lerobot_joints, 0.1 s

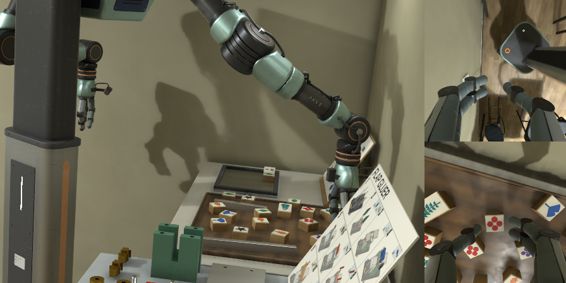R joints -8 53 47 67 -60 91, 266 -684 46, 0 1 -100, -64 -77 -1, 46, tips 0 -32 146, 12 31 147, -12 31 147. L joints -36 -3 129 -3 -93 33, 220 229 119, 0 0 -100, -82 -58 0, 25, tips 0 22 145, 12 -21 146, -12 -21 146. Torso joints 894. Base. Camera -1165 -1409 560, 76 61 -21, 64 -77 9
{"right_j1.pos": -7.8, "right_j2.pos": 53.3, "right_j3.pos": 47.4, "right_j4.pos": 66.9, "right_j5.pos": -60.0, "right_j6.pos": 90.6, "right_grip.pos": 37, "right_thumb_x.pos": 0.0, "right_thumb_y.pos": -32.2, "right_thumb_z.pos": 145.8, "right_index_x.pos": 11.5, "right_index_y.pos": 31.0, "right_index_z.pos": 146.5, "right_middle_x.pos": -11.5, "right_middle_y.pos": 31.0, "right_middle_z.pos": 146.5, "left_j1.pos": -36.5, "left_j2.pos": -3.3, "left_j3.pos": 129.2, "left_j4.pos": -2.8, "left_j5.pos": -92.8, "left_j6.pos": 33.0, "left_grip.pos": 20, "left_thumb_x.pos": 0.0, "left_thumb_y.pos": 22.0, "left_thumb_z.pos": 145.4, "left_index_x.pos": 11.5, "left_index_y.pos": -20.6, "left_index_z.pos": 146.3, "left_middle_x.pos": -11.5, "left_middle_y.pos": -20.6, "left_middle_z.pos": 146.3, "t1.pos": 893.6, "forward.pos": 0.0, "left.pos": 0.0, "turn_left.pos": 0.0}

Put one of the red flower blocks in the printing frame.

{"right_j1.pos": -4.6, "right_j2.pos": 51.1, "right_j3.pos": 43.1, "right_j4.pos": 64.8, "right_j5.pos": -59.1, "right_j6.pos": 88.1, "right_grip.pos": 29, "right_thumb_x.pos": 0.0, "right_thumb_y.pos": -27.2, "right_thumb_z.pos": 145.8, "right_index_x.pos": 11.5, "right_index_y.pos": 26.0, "right_index_z.pos": 146.5, "right_middle_x.pos": -11.5, "right_middle_y.pos": 26.0, "right_middle_z.pos": 146.5, "left_j1.pos": -36.5, "left_j2.pos": -3.3, "left_j3.pos": 129.2, "left_j4.pos": -2.8, "left_j5.pos": -92.8, "left_j6.pos": 33.0, "left_grip.pos": 21, "left_thumb_x.pos": 0.0, "left_thumb_y.pos": 22.8, "left_thumb_z.pos": 144.9, "left_index_x.pos": 11.5, "left_index_y.pos": -20.7, "left_index_z.pos": 146.2, "left_middle_x.pos": -11.5, "left_middle_y.pos": -20.7, "left_middle_z.pos": 146.2, "t1.pos": 893.6, "forward.pos": 0.1, "left.pos": 0.0, "turn_left.pos": 0.0}
